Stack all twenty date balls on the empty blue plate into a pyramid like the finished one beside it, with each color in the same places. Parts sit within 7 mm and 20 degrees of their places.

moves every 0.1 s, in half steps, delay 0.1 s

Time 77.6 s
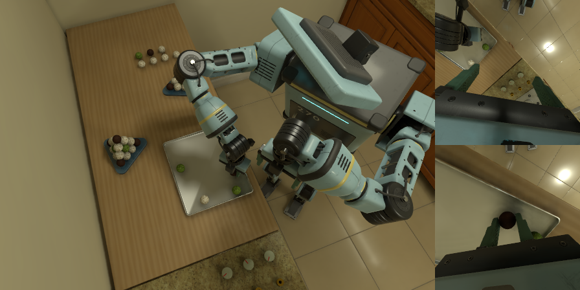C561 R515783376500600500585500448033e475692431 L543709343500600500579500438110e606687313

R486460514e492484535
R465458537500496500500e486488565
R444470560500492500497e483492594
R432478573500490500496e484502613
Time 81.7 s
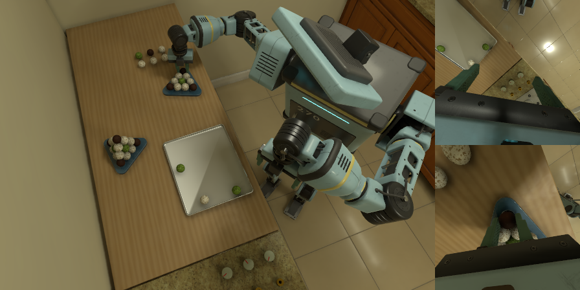C561 R457781505500600500600500498032e528733532 L543709343500600500579500438110e606687313

hold
hold
hold
hold
R500476500
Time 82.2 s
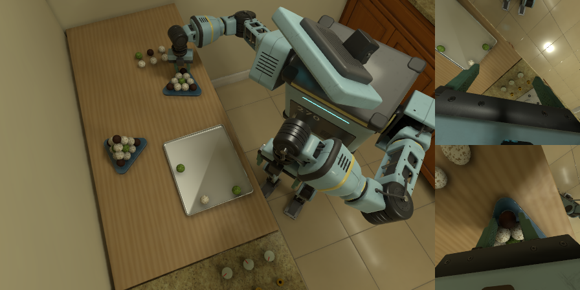C561 R457780505500600500600500498044e528733532 L543709343500600500579500438110e606687313

R500454494
R501450463501502502500
R503460430500504500500
R504472409500504500500
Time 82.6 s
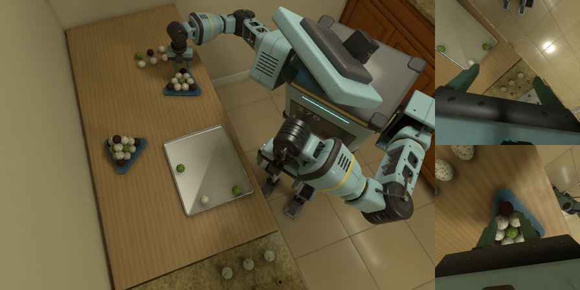C561 R457771497500600500600500496044e525731531 L543709343500600500579500438110e606687313

R503482400500504500500e450488483
R503490396500506500500e445480480
R503494396e441484474
R503496396500504500500e437480469
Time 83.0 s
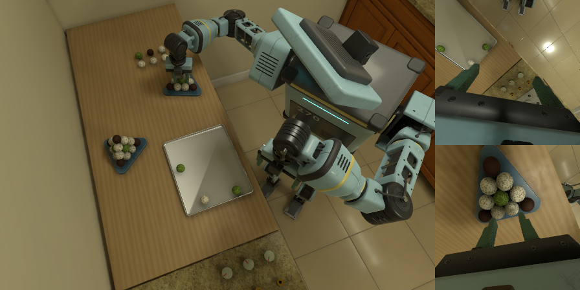C561 R458768472500600500600500492044e513728527 L543709343500600500579500438110e606687313

R505498395500506500500
R505498395
R503500396498504501500
R503502396497506499500
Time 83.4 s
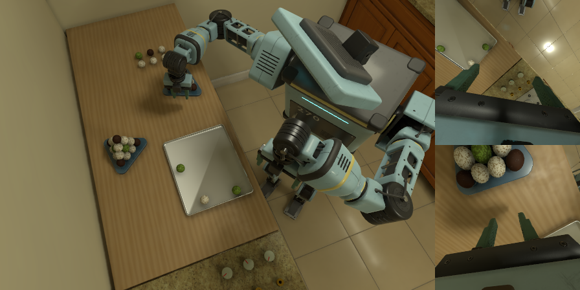C561 R459769449500600501599500489044e498721518 L543709343500600500579500438110e606687313

R503502396
R505502395498504501500
R504504393498506501500
R502504394
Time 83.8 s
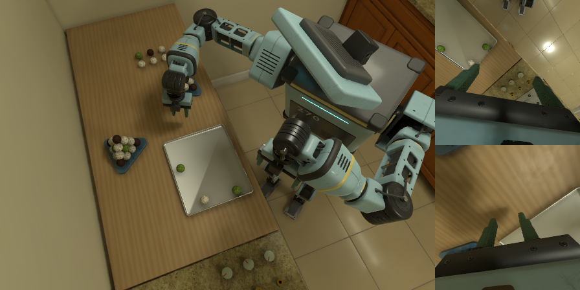C561 R460769426500600500599500485044e483709502 L543709343500600500579500438110e606687313

R503506396500504500500
R505508395500504500500e459450398
R505508395498504501500e468464399
R505508395498504501500e474472394
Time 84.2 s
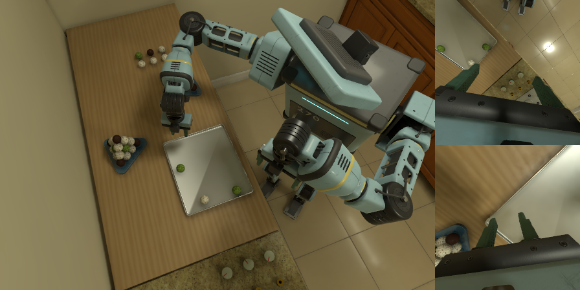C561 R461771407500600501598500482044e473698480 L543709343500600500579500438110e606688313

R504508398498504501500e481478396
R504512404498504501500
R504512415500506500500
R503508430
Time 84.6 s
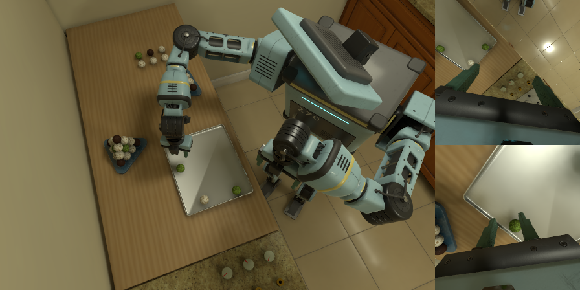C561 R461773384500600501597500478044e470694458 L543709343500600500579500438110e606687313

R503508452498502501500
R501506476
hold
R498500501
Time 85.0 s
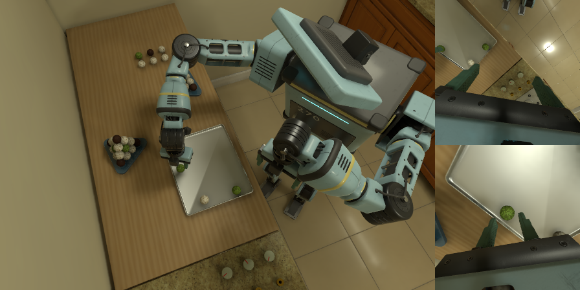C561 R462774379500600500597500477044e471694451 L543709343500600500579500438110e606687313

hold
R500504500
R499522503
R499540503500500500497e501502485
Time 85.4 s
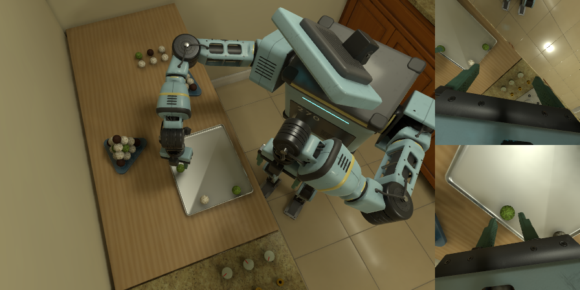C561 R462778379500600500597500477044e470695451 L543709343500600500579500438110e606687313

R498538501
R499526498
R500518500500500500497
R500508500
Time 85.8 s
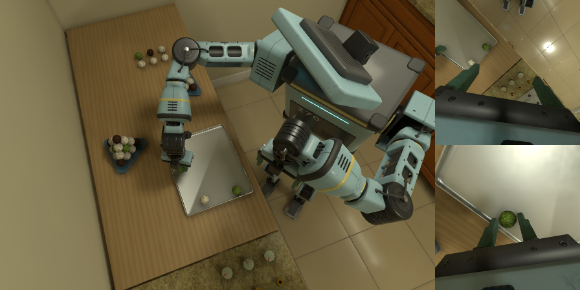C561 R461783379500600500597500477038e471695448 L543709343500600500579500438110e606688313

R500502500500500500497
hold
R500500500500500500497
hold
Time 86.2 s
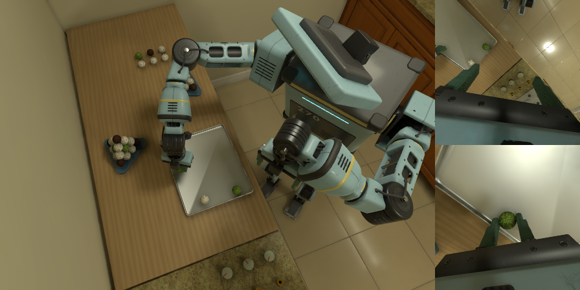C561 R461783379500600500597500477034e470696448 L543709343500600500579500438110e606687313

R501496502
R500478506
R498458518
R496454546500498500497
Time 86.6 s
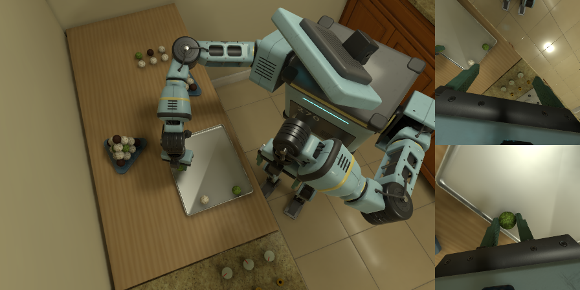C561 R461779381500600500597500477033e471693451 L543709343500600500579500438110e606687313

R497462576500496500496
R495468594499496498508
R494474601501494497500
R494478603502494499500
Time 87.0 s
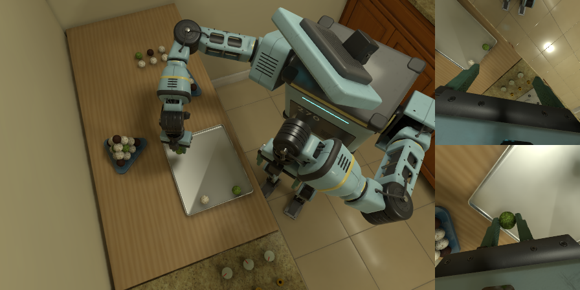C561 R460771400500600499598500481032e472693473 L543709343500600500579500438110e606688313

R495482605502494499500
R495484605502494499500
R495484605
R493486605503496501500
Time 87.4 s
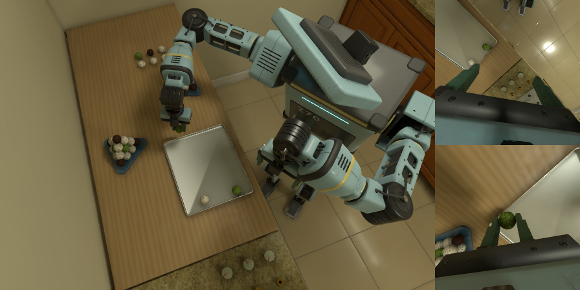C561 R459767422500600499599499484032e480704496 L543709343500600500579500438110e606688313

R493488605503494501500
R494488607502494499500e560574573
R494490607502494499500
R494490607502494499500
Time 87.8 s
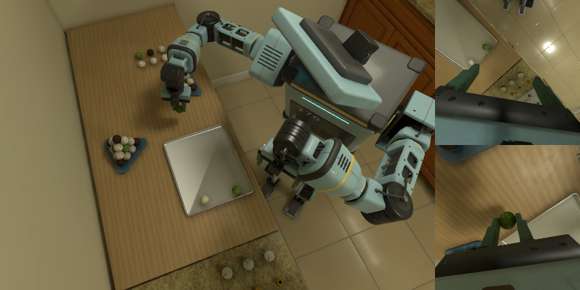C561 R458764448500600499599500490032e493720513 L543709343500600500579500438110e606687313

R494492607502494499500
R494494607502496499500e562526545
R494496607502496499500e561496547
R494498601503494501500e557488542
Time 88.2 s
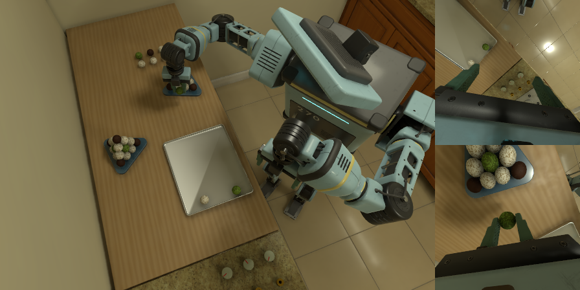C561 R457763471500600500600499494032e507727523 L543709343500600500579500438110e606688313

R496500589501494502500e550482535
R496506568500496500500e540490525
R496510546500496500500e527498515
R499510524
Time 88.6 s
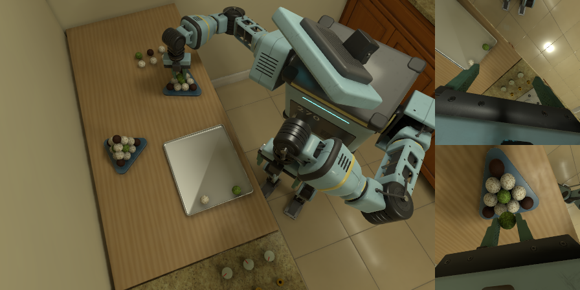C561 R456765484500600500600500497032e516726529 L543709343500600500579500438110e606688313

hold
hold
hold
R499520498
R497540499
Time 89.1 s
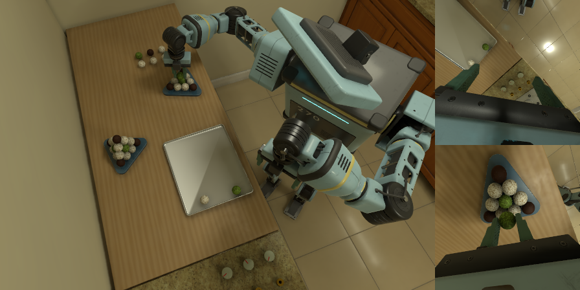C561 R456765484500600500600500497032e517726530 L543709343500600500579500438110e606687313

R498540501
R500528500
R500516500
R500508500
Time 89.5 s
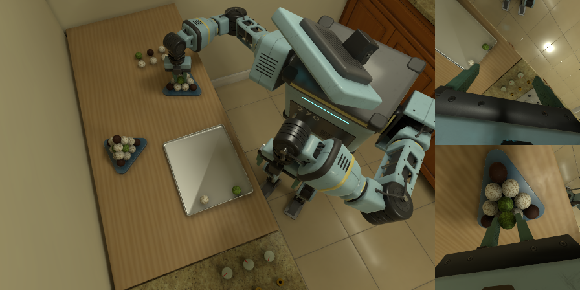C561 R456773484500600500600500497032e518727530 L543709343500600500579500438110e606687313

R500504500
R500504500502500499511
hold
hold
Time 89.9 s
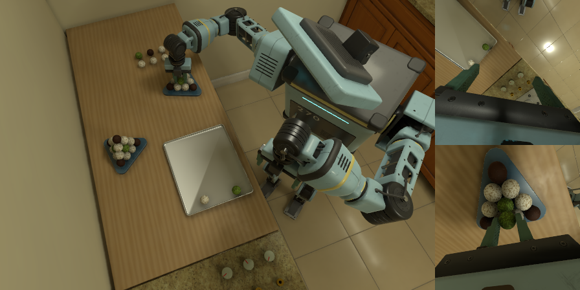C561 R456774484500600500600500497042e517727530 L543709343500600500579500438110e606687313

hold
hold
hold
R500476500
R500452500
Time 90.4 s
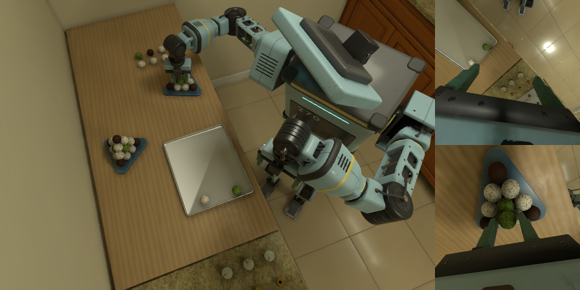C561 R456770484500600500600500497043e517727529 L543709343500600500579500438110e606687313

R500442500
R502446499
R500466500
hold
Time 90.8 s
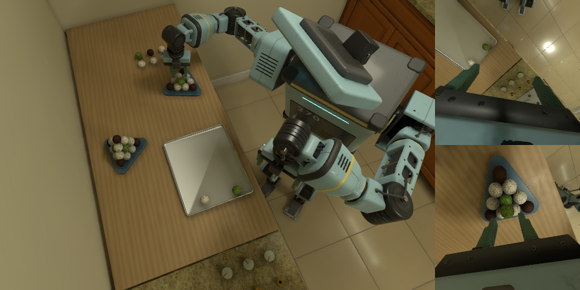C561 R456761484500600500600500497043e516726529 L543709343500600500579500438110e606687313

R500500500
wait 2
B500496496
B501489490
B501481483
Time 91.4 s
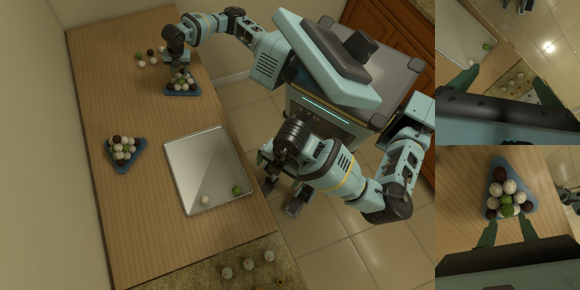C561 R456761486500600501600500497043e515726531 L542709343500600501578501438110e603687314

B501475478
B502470474
B502468472
B502469472
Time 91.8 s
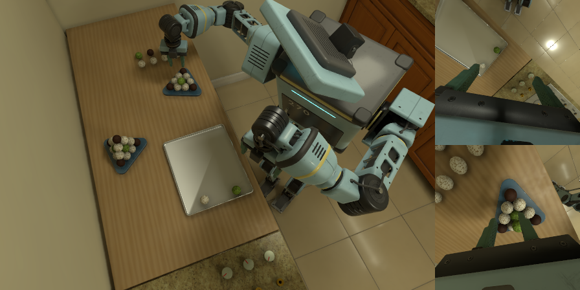C561 R451761503500600501599500490043e513726545 L526709355500600500574500433110e584687322

B501471474
B501475477
B501481483
B501488489
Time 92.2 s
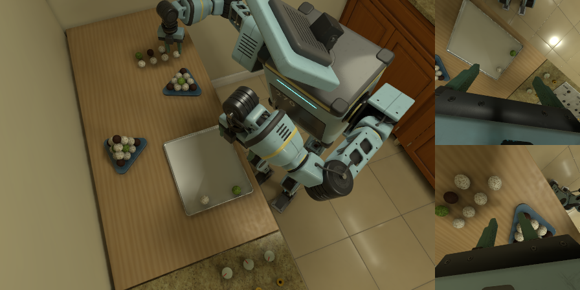C561 R447762524500600500598500482043e513726558 L510709370500600500568500427110e568687331

hold
hold
hold
hold
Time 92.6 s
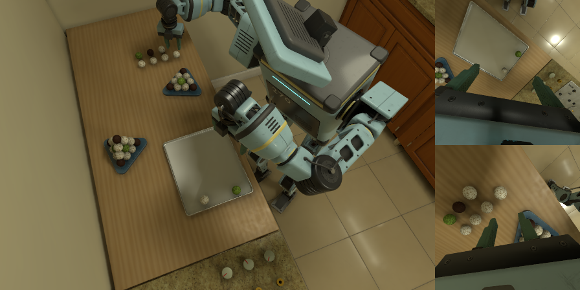C561 R447761525500600500598500481043e513726559 L509709371500600500568500426110e566687332

hold
hold
hold
hold
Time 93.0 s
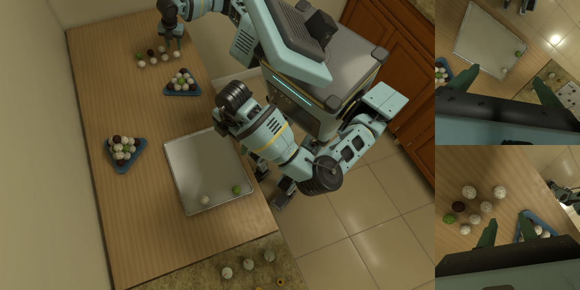C561 R447761525500600501598500481043e513726559 L509709371500600500568500426110e566687332

R478502504
R452504510500498500500
R430508512500496500500
R416512515500496500500
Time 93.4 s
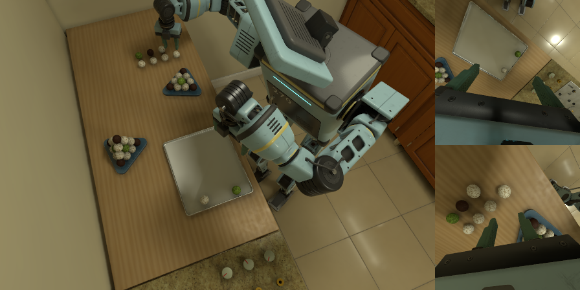C561 R440762527501600500598499482043e506723557 L509709371500600500568500426110e566687332

R410518515500496500500
R406522517501496502500
R404526518501496502500
R406530517501496502500
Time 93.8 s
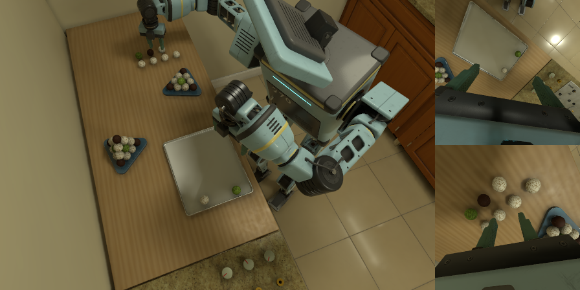C561 R420766530501600500599499485043e491717550 L509709371500600500568500426110e566687332

R414532516501494502500
R424530514
R438526511499496503500
R456520508
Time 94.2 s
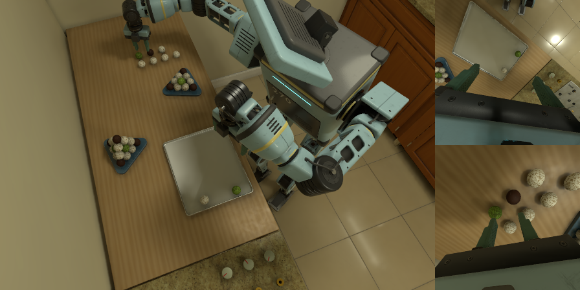C561 R401774533501600500599499488043e477710539 L509709371500600500568500426110e566687332

R477510507501498502500
hold
R500500500
hold
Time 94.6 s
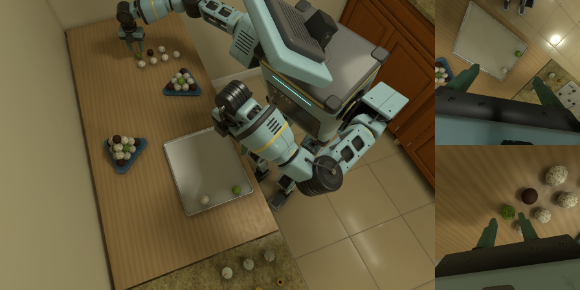C561 R398775534500600500599500489043e474708536 L509709371500600500568500426110e566687332

R500504500
R500524500
R500542500500500500497
R500540500
